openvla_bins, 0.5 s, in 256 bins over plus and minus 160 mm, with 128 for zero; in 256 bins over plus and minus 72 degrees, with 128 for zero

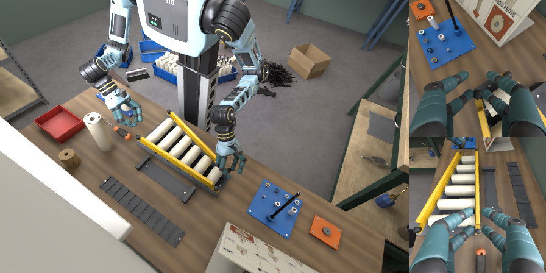R -270 -58 799, 50 77 41, -56 64 -52, 13, tips 19 -15 131, 19 15 131, -19 15 131, -19 -15 131. L 101 129 779, 19 91 36, -90 31 -30, 30, tips 19 23 131, 19 -23 131, -19 -14 130, -19 15 130. Base. Camera 1555, 7 -60 -80

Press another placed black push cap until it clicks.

128 128 128 128 128 128 32 128 128 128 128 128 128 128 128 128 128 128 128 126 131 139 128 128 128 68 128 128 128 128 128 128 128 128 128 128 128 128 128 128 128
